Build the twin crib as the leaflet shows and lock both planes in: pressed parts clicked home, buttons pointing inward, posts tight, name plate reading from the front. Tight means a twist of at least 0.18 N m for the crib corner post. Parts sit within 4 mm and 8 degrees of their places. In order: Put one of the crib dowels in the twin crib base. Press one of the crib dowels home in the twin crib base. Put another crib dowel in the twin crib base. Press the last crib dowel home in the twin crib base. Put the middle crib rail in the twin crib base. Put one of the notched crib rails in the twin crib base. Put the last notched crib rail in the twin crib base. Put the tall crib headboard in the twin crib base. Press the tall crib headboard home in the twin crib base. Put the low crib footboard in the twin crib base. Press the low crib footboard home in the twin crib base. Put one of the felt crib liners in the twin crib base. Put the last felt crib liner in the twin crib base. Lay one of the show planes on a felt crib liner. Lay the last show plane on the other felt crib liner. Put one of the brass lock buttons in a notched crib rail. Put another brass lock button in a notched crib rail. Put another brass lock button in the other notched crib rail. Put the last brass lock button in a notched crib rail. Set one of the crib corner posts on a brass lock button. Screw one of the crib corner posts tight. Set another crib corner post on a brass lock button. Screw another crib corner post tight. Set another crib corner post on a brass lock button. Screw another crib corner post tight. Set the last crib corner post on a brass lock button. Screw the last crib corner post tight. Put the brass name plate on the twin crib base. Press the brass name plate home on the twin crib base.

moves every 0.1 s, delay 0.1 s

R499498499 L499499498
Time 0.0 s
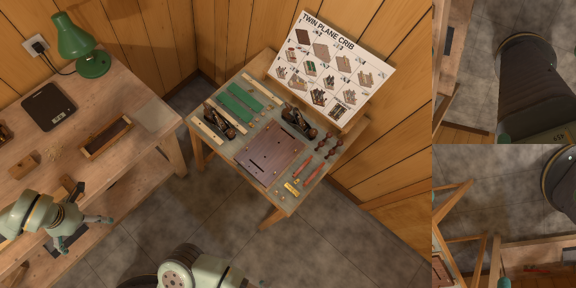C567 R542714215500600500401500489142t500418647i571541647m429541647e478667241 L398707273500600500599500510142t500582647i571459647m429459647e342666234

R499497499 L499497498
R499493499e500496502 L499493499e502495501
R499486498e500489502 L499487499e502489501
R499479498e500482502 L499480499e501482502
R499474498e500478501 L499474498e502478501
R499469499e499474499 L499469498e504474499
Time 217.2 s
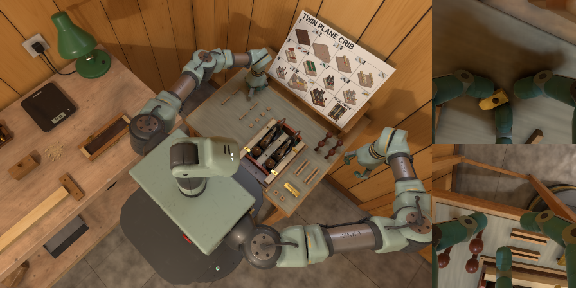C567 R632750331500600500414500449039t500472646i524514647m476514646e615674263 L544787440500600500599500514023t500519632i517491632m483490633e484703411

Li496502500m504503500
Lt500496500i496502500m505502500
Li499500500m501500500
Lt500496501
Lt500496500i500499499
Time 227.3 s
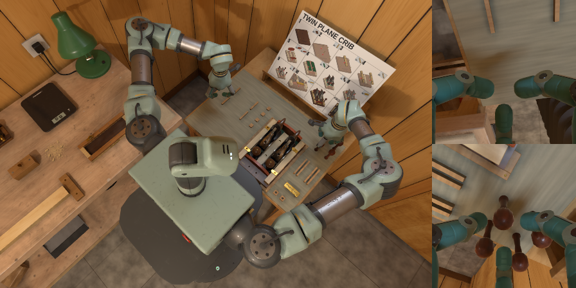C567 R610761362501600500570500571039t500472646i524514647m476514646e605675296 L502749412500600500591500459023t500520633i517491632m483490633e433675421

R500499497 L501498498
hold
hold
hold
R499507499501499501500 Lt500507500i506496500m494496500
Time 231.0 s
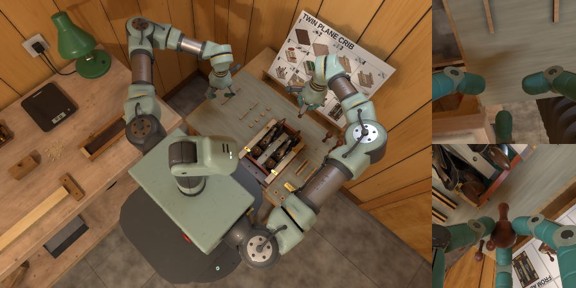C567 R583730383500600500554500584021t500481646i516509646m484509646e589657315 L502750412500600500591500459040t500528633i524486632m476486633e434675421

R442527495501490500500
R458542495500493501500
R476546497500496501500
R490539498
R497523498
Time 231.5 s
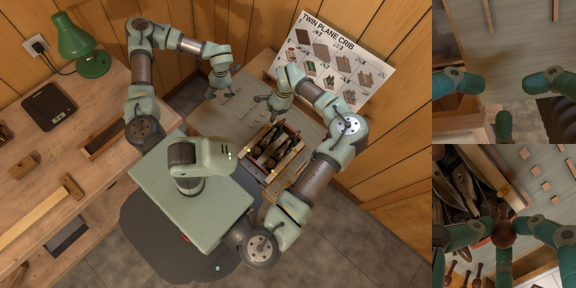C567 R556743384500600500539500592021t500481646i516509646m484509646e583663322 L502749412500600500591500459040t500528633i524486632m476486633e434675421

hold
hold
hold
hold
hold
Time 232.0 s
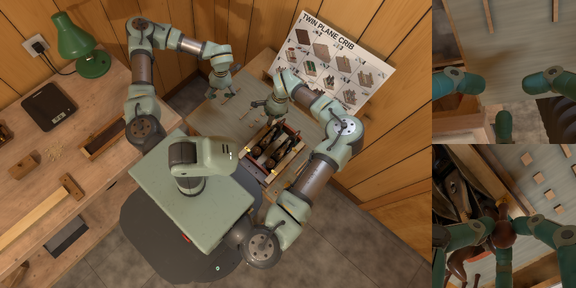C567 R555750384500600500538500592021t500481646i516509646m484509646e584667323 L502749412500600500591500459040t500528633i524486632m476486633e434675421

hold
R501499499
hold
R501499498
hold
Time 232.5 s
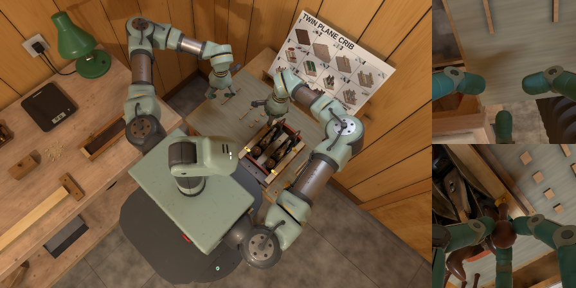C567 R556750384500600500538500592021t500481646i516509646m484509646e584667323 L502749412500600500591500459040t500528633i524486632m476486633e434675421

hold
R500500498
R500502499
R500503499
R500504499
R500504498
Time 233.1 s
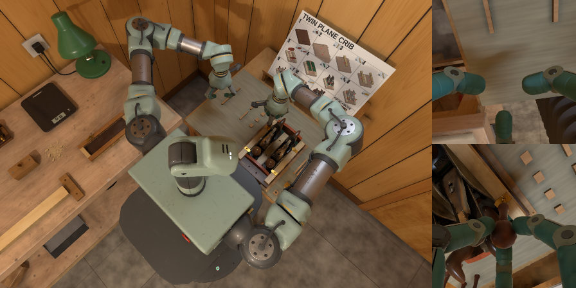C567 R556751384500600500538500592021t500481646i516509646m484509646e584668323 L502749412500600500591500459040t500528633i524486632m476486633e434675421

R500505498
R500505498
R500505498
R500504499
R499504499
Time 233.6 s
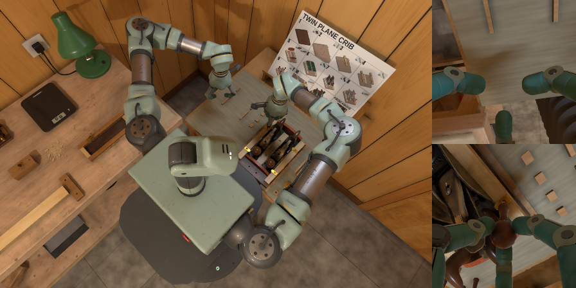C567 R556754384500600500538500592021t500481646i516509646m484509646e584670323 L502749412500600500591500459040t500528633i524486632m476486633e434675421

R499504498
R500503498
R500501498
R500501498m508494496
hold
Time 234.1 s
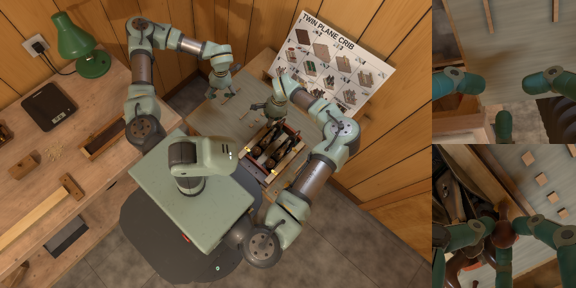C567 R556755384500600500538500592021t500481646i516509646m484509646e583671324 L502749412500600500591500459040t500528633i524486632m476486633e434675421

R500501498
R500500499
R500501499
R500501499
R500502498
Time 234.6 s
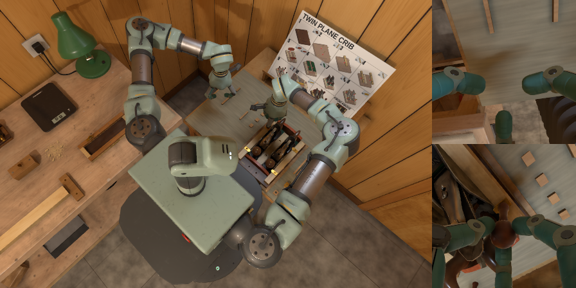C567 R556756384500600500538500592021t500481646i515509646m483509646e583672324 L502749412500600500591500459040t500528633i524486632m476486633e434675421

R500502498
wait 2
Rt500504498i495498498m504497498
Rt500499500i499500500m501500500
Rt500498500i501501500m499501500
Ri502501500m498501500
hold
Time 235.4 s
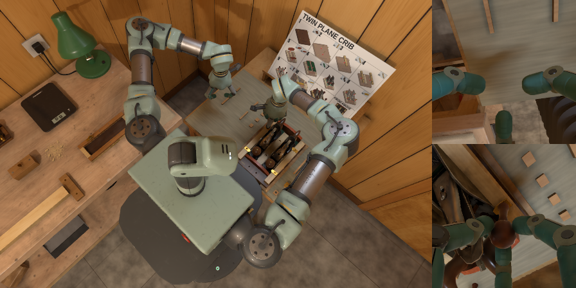C567 R556757384500600500538500592023t500479646i516509646m483509646e583672324 L502749412500600500591500459040t500528633i524486632m476486633e434675421

hold
R500495498
R500490498
R500485498
R500483498
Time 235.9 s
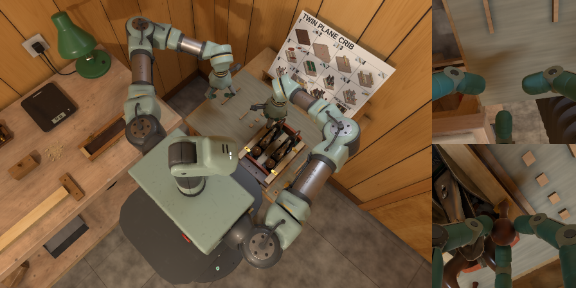C567 R556756384500600500538500592026t500478646i518510646m481510646e583672324 L502749412500600500591500459040t500528633i524486632m476486633e434675421

R500486497
Ri501501500m500501500
R500496498t500499501m499501501
Ri502501501
hold
Rt500499500
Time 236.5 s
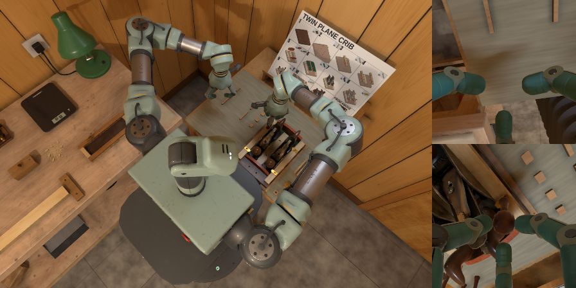C567 R556752384500600500538500592028t500478647i519511646m480511647e584668323 L502749412500600500591500459040t500528633i524486632m476486633e434675421

R499499498500489500500t500505500i496498500m504498500
R500499498500469500500
R500499498500463500500t500505500i495497500m505498500
R500499498500475500500t500505500i495497500m505498500
Rt500502499i498499499m502499499
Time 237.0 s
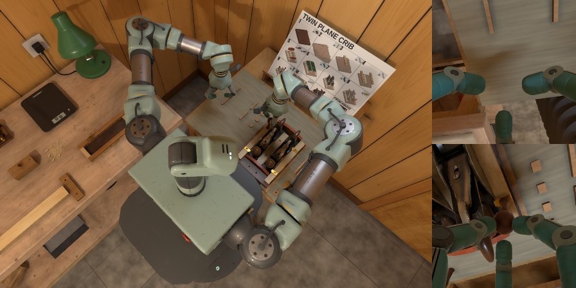C567 R556752384500600500506500600019t500483647i515509647m484509647e583668323 L502749412500600500591500459040t500528633i524486632m476486633e434675421

Rt500505498i494497497m506496497
R500498499t500502499i498499499m502498499
Rt500504499i494497498m505497498
Rt500506497i492495496m508496496
Rt500507497i491495496m508495496
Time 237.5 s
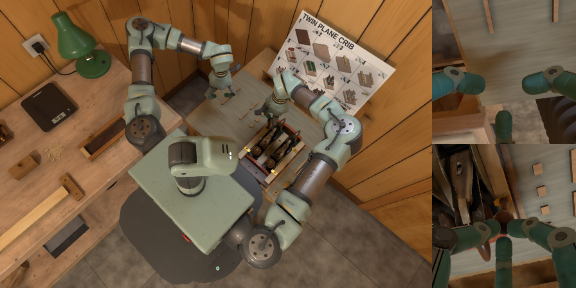C567 R556752384500600500503500600007t500488645i510506645m490506645e583668323 L502749412500600500591500459040t500528633i524486632m476486633e434675421

Rt500498501i502501501m498501501
Rt500499501i500500501m500500501
R500502498t500495502i506504503m495503503
R499507498t500497502
R499508498500511499500
R500507497500532499500
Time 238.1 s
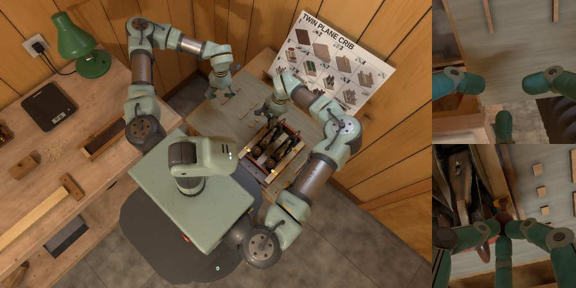C567 R555753384500600500503500600008t500486646i508505644m489506646e583668324 L502749412500600500591500459040t500528633i524486632m476486633e434675421

R501506497500551500500i505503504m499501501
R501505497500560500500i506504505
R501505497499562500500i506505505
R501506497499563500500i507506506
R501506497499563500500i507507506
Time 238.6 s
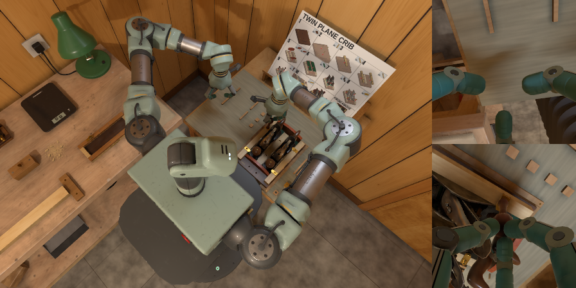C567 R555753384500600500567499574009t500486647i509503644m488508647e583670324 L502749412500600500591500459040t500528633i524486632m476486633e434675421

R501506497500563500500i507508506
R500504497500563500500i503503502m499498500
R500503498500563500500i498499498m499497500
R500503498500562500500i497497497m499496500
R501502498500562499500i496497497
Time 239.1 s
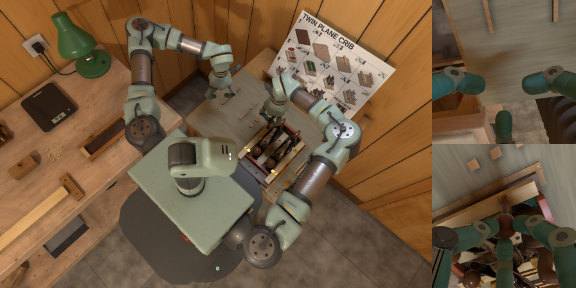C567 R555754384500600500597500475017t500485647i516510649m487509647e584672323 L502749412500600500591500459040t500528633i524486632m476486633e434675421

R501502498500562499500i496497498m501496500
R501502498500563500500i496497497
R501502498500563500500i495497497m503497499e502514499
R501502498500563500500i495497497
R500502498500563499500t500502499i495497498m504497498
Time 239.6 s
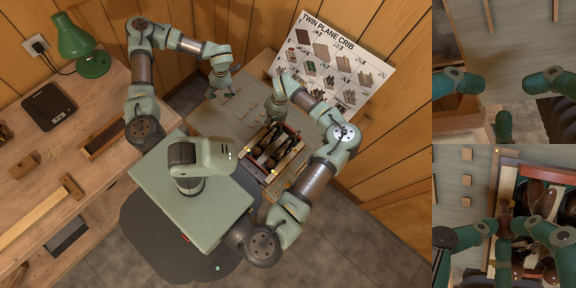C567 R555754384500600500533500406016t500485647i514508647m486507648e585676322 L502749412500600500591500459040t500528633i524486632m476486633e434675421

R501502498500563499500i494497498
R501502498500562499500t500503499m504497498
R501501498500562500500i493496498m504497498
R501501498500563500500i493496497m505497497
R501502498500563500500
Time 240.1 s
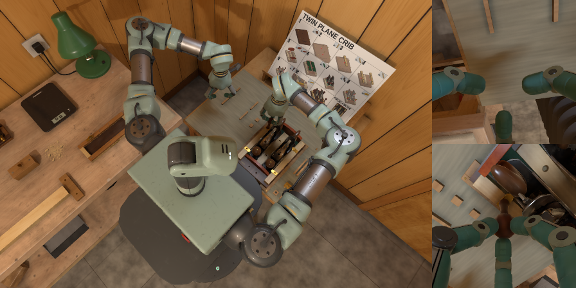C567 R555754384500600500440500420015t500485647i514508647m486507648e586680322 L502749412500600500591500459040t500528633i524486632m476486633e434675421

R500502498500563500500t500504499i493496497e500517499
R500501498500563500500i492496496m506497497
R500502497500563500500t500504498
R500502498499562500500t500505498
R500502498500562500500i491496496m506497497
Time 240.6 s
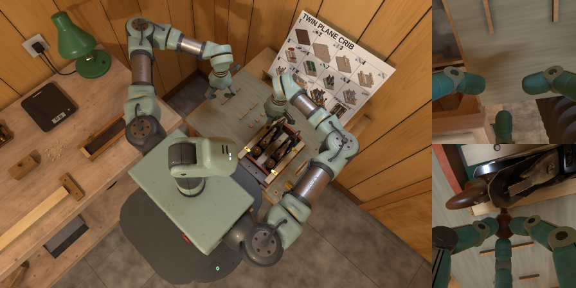C567 R556754384500600500400500506015t500485647i514508647m486507647e587686321 L502749412500600500591500459040t500528633i524486632m476486633e434675421

R500501498500562500500m507497497
R500501497500563500500
R500502498500563500500t500505498
R500502498500551500500i490495496m507497497
R500501498500530500500t500505498
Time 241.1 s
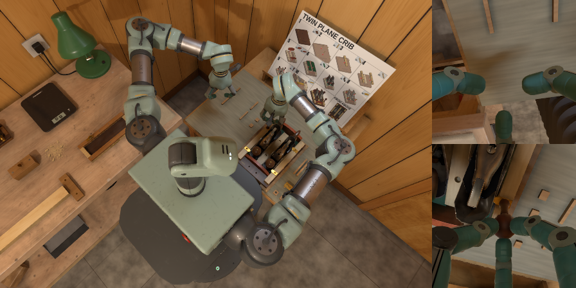C567 R556754384500600500450500586014t500485647i514508647m487507647e587692320 L502749412500600500591500459040t500528633i524486632m476486633e434675421

Rt500506498m508497497
Ri489495495
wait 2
R500498498t500506497i489494494m508496496
R500494498500497500500i488494494
R500494498500478500500m509496496
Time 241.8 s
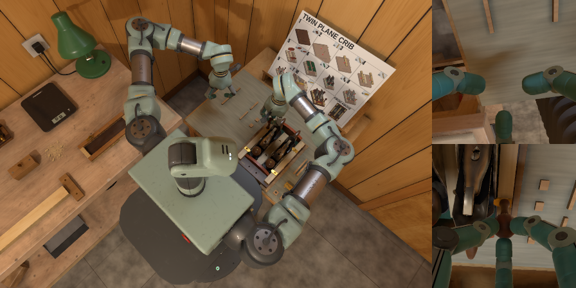C567 R556753384500600500464500593013t500486647i513508647m487507647e586693320 L502749412500600500591500459040t500528633i524486632m476486633e434675421

R500496498500458500500
R500498498500443500500t500497501
R500499497500439500500t500496502i495497497m504499498e499491502
R500499498500438500500t500496502i503501501m499501500
R500499498500438500500i506503503m497503502
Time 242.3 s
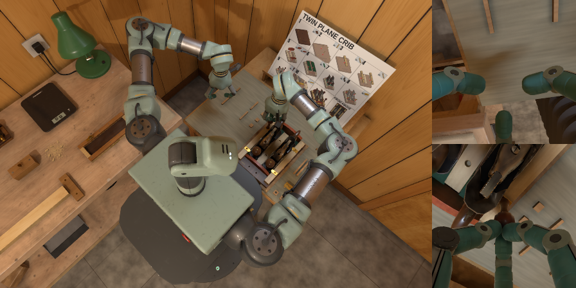C567 R556752384500600500412500547002t500488646i505503643m492504644e587688321 L502749412500600500591500459040t500528633i524486632m476486633e434675421

R500499499500438500500i506503503m496503502
R499499499500438500500t500499500m496503502
R499499498500438500500m496503502
R500499498500438500500
R500498498500438501500i501501500m500501500
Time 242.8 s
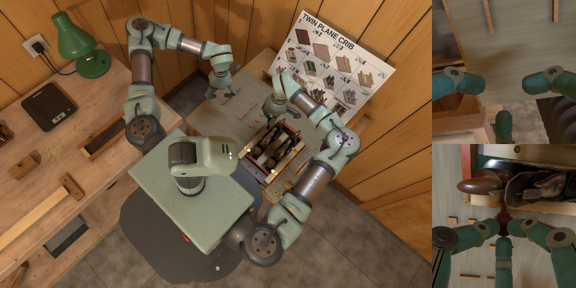C567 R555752384501600500412501452011t500486646i511506646m487507647e587683321 L502749412500600500591500459040t500528633i524486632m476486633e434675421

R500498499500438501500m501500500
R500498499500438500500
R500499498500439500500
R500498498500439500500
R500498498500438501500
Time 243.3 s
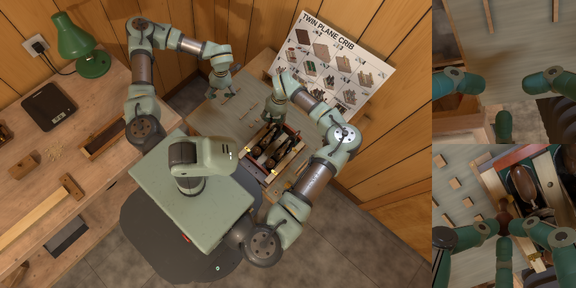C567 R555752384500600499491500400012t500486646i512507646m488507647e586677322 L502749412500600500591500459040t500528633i524486632m476486633e434675421

R500498498500438501500
R500499498500438500500
R500499499501438500500
R500498499501438500500
R500499498500438501500
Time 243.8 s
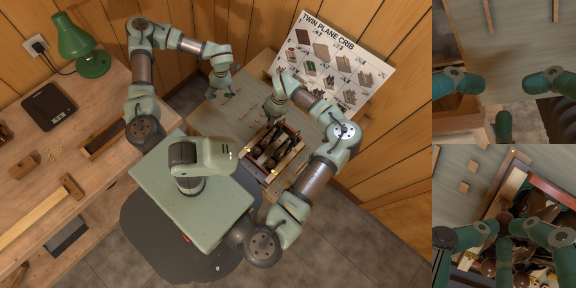C567 R556752384501600500571499430012t500486646i512507646m488507647e585673323 L502749412500600500591500459040t500528633i524486632m476486633e434675421

R500499498500438500500
R500499498500438500500
R500498498500439500500
R500498498500439500500
R500498498500438500500
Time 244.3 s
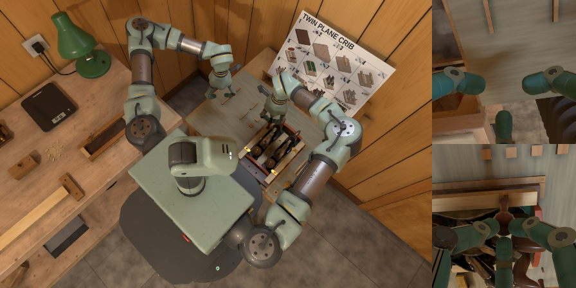C567 R556752384501600500595500530012t500486646i512507646m488507647e584670323 L502749412500600500591500459040t500528633i524486632m476486633e434675421

R500499499500438500500
R500499499500438500500
R500499498500438500500
R500499498500442500500
R499503498500460500500
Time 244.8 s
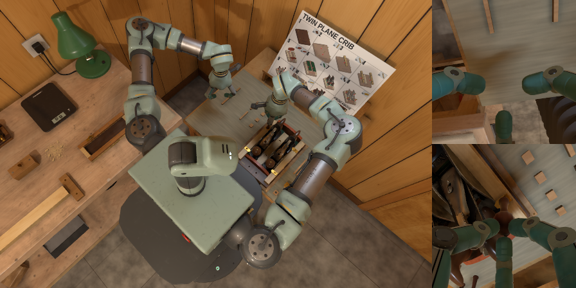C567 R556752384501600500528500596012t500486646i512507646m488507647e583668324 L502749412500600500591500459040t500528633i524486632m476486633e434675421

R500506498500485500500
R500506498500517500500
R500504498500542500500e501512501
R500504498499557500500i500500501
R500504498499562501500i500501501
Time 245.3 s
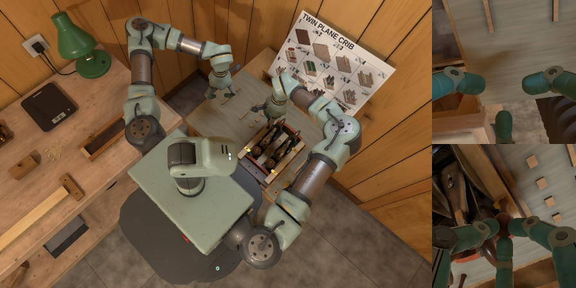C567 R555753384501600501534499594012t500486646i512506646m488508647e583668324 L502749412500600500591500459040t500528633i524486632m476486633e434675421

R500504498500563500500
R500504498500564500500i500501501m499499500
R500503498500564500500t500501501m499498500
R500503498500564500500
R500503498500563500500
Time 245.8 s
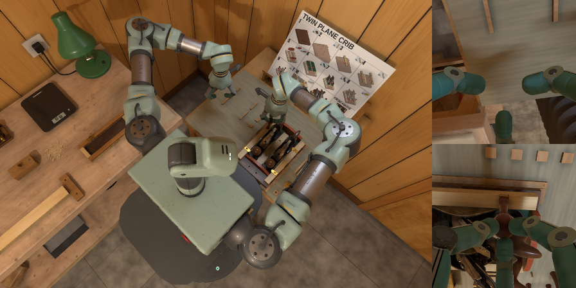C567 R556753384500600500597500524013t500486647i513507647m488508647e584671323 L502749412500600500591500459040t500528633i524486632m476486633e434675421

R500503498500563500500
R500503498500563500500i499500500
R500503498500563500500m500497500
R500503498500563500500e502514499
R500503497500564500500t500501499i498499500
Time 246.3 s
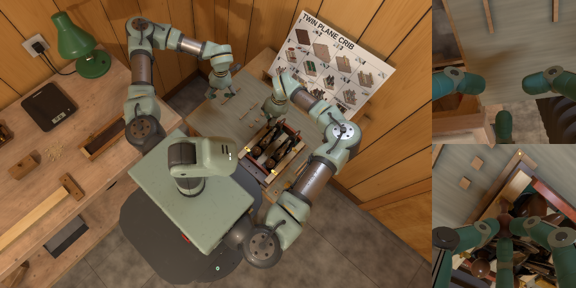C567 R555753384500600500574500433013t500486647i513508647m487508647e585674323 L502749412500600500591500459040t500528633i524486632m476486633e434675421

R500503497500564500500m501496500
R500503498500563499500
R500503498500563500500
R500503498500563500500m501496499
R500503498500563500500
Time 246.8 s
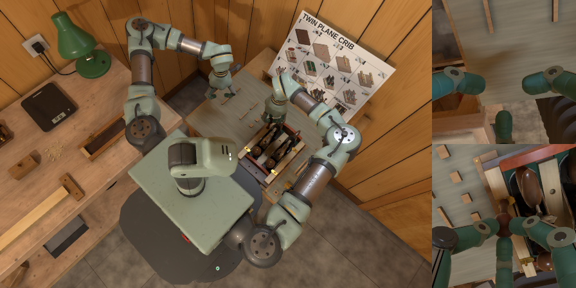C567 R555753384500600500485500401013t500486647i513507647m488508647e586678322 L502749412500600500591500459040t500528633i524486632m476486633e434675421

R500503498499563500500
R501503498500564500500i497499499e500518500
R501503498500564500500
R500503498500564500500t500502499
R500503498500563500500
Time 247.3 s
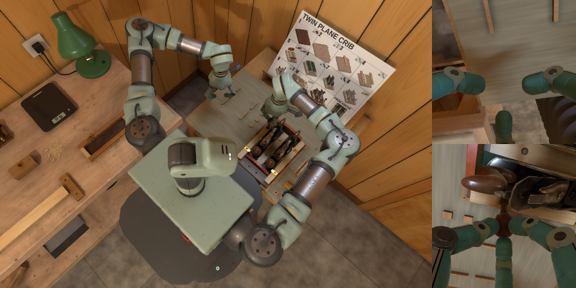C567 R555753384500600500409500458013t500485647i513507647m487507647e587683321 L502749412500600500591500459040t500528633i524486632m476486633e434675421

R500503498500563500500i497500498
R501503498500563500500t500503499
R501503498500563500500
R501503498499563500500i496500499m501497498
R500503497499564500500
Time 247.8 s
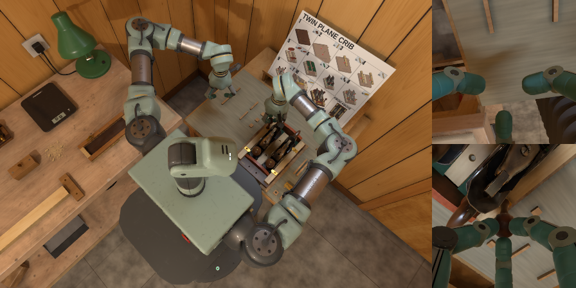C567 R556754384500600500410500543013t500486647i513507646m487507647e587689321 L502749412500600500591500459040t500528633i524486632m476486633e434675421

R500503498500560500500
R500503498500542500500m502497499
R500502498i496499499m503497499
hold
hold
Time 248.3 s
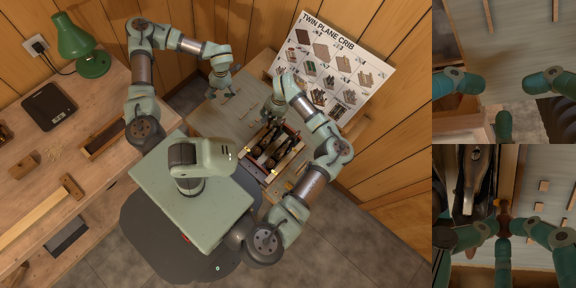C567 R556754384500600500463500593013t500486646i513508647m486507646e586694320 L502749412500600500591500459040t500528633i524486632m476486633e434675421

R500499498m504497499
R500495498500498500500m504498499
R500495498500480500500
R500496498500458500500i496498499
R500498498500443500500t500499500i499499499
R500498498500439500500t500498501i500499500
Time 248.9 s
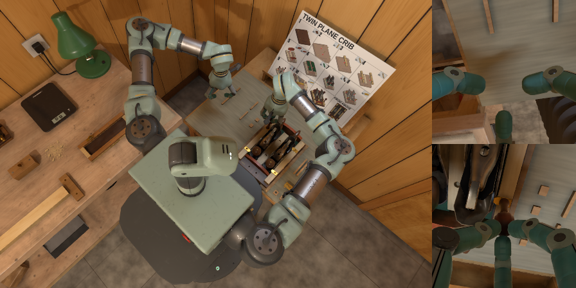C567 R556753384500600500443500582008t500488646i510507646m489505646e587691320 L502749412500600500591500459040t500528633i524486632m476486633e434675421

R500499498500439500500m502501500
R500499498500438500500i501499500m502501500e498491503
R500499498500438500500i502500500m501502500
R500499498500438501500
R499498498500438501500
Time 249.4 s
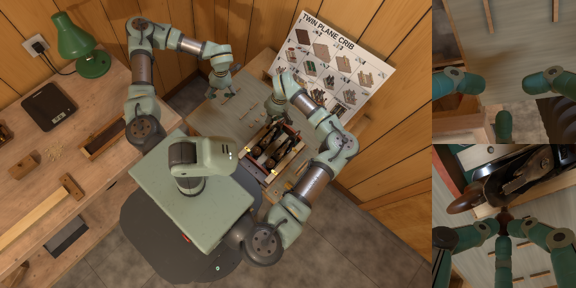C567 R556753384501600500400501499010t500486647i511507646m489506647e587685321 L502749412500600500591500459040t500528633i524486632m476486633e434675421

R500498498500438500500
R500498498500438500500m500501500
R500498499500439500500m499500500
R500498499500439501500
R500499499500438501500
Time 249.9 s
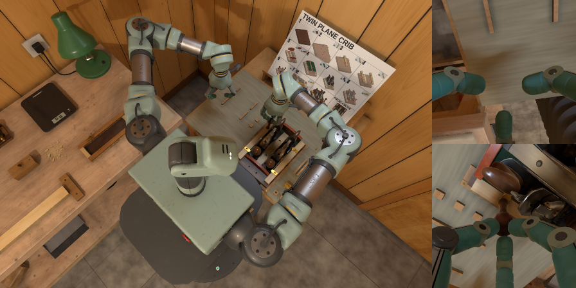C567 R556752384501600499445500416011t500486647i512507646m489507646e586680322 L502749412500600500591500459040t500528633i524486632m476486633e434675421

R500499498500438501500
R500499498501438500500
R500498498501439500500
R500498498501438500500
R500499498500438500500
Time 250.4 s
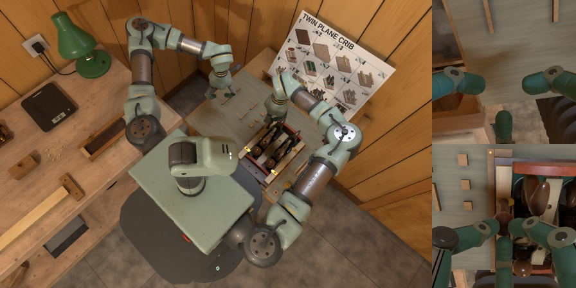C567 R556753384501600500539500408011t500486647i512507646m489507646e585675322 L502749412500600500591500459040t500528633i524486632m476486633e434675421

R500498499500438500500
R500499499500438500500
R499498498500438501500
R500499498500438500500
R500498498500439500500
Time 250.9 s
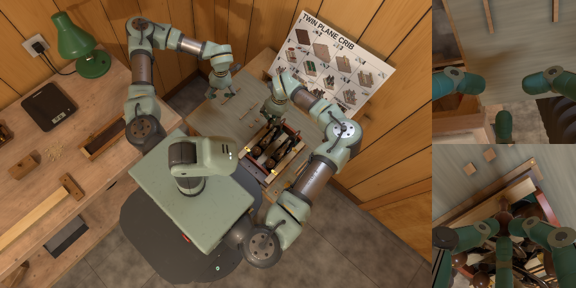C567 R556753384500600500598500482011t500486647i512507646m488507646e584671323 L502749412500600500591500459040t500528633i524486632m476486633e434675421

R500499499500439500500
R500499498500438500500
R500499498500438500500
R500498498500438500500
R500498498500438500500
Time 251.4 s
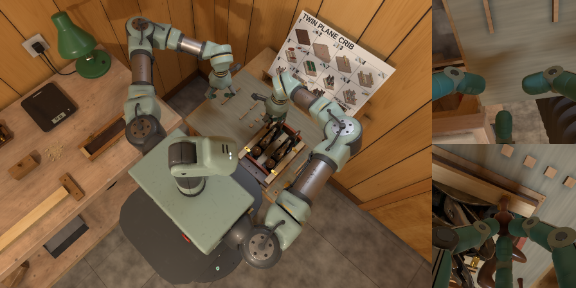C567 R556753384501600500570499572011t500486647i512507646m488507646e583669323 L502749412500600500591500459040t500528633i524486632m476486633e434675421

R500499499500442500500
R499503498500460500500
R500507498500484500500
R500506498500517500500
R500505498500542500500e501512501
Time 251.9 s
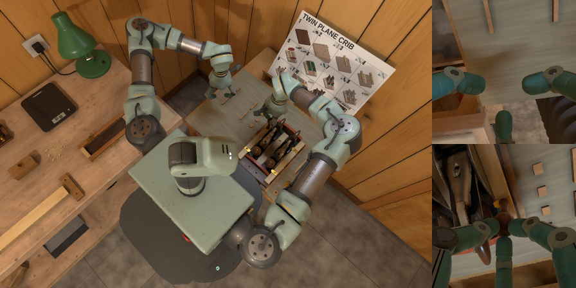C567 R556753384501600500504500600011t500486647i512507646m489507646e583668324 L502749412500600500591500459040t500528633i524486632m476486633e434675421

R500504498499558500500i500501501m499500501
R500504498499562501500
R500504498500563500500m498500501
R500504498500563500500
R500504498500564500500
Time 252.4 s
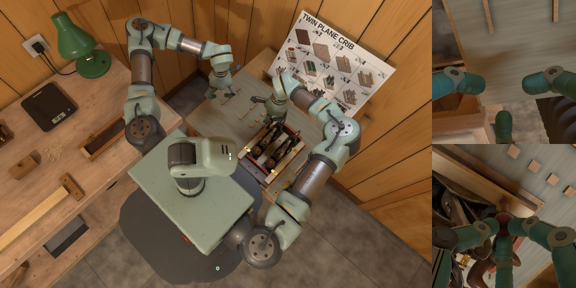C567 R556753384500600500574500567011t500486647i512506646m489507646e583670324 L502749412500600500591500459040t500528633i524486632m476486633e434675421

R500504498500564500500i500502501
R500504497500564500500m499499501
R500504497500563500500
R500503497500563500500t500501499i500501501
R500503498500563500500i500501501e502514499
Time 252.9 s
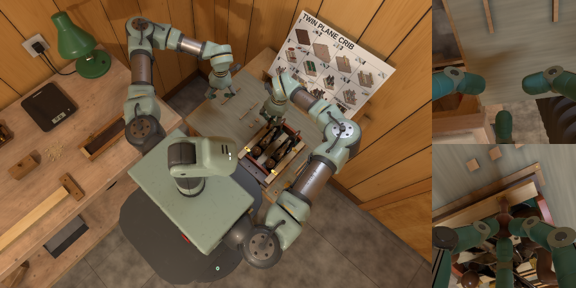C567 R555754384500600500597500475013t500486647i512507647m487508647e584673323 L502749412500600500591500459040t500528633i524486632m476486633e434675421

R500503498500563500500m500498500
R500503498500563500500t500501500
R500503498500564500500m501497500
R500503498500564500500
R500502498500564500500i498499499
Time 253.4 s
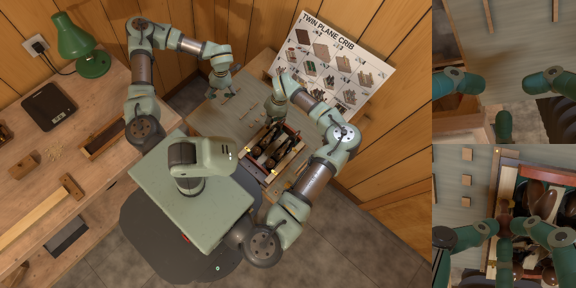C567 R555754384500600500543500410014t500486646i513508648m487508647e585677322 L502749412500600500591500459040t500528633i524486632m476486633e434675421

R500502497500563500500t500501500m502497499
R501503497500563500500i497499499
R501503498500563500500m502497498
R500502498499563500500i496499499m503497498e499517500
R500502498499563500500
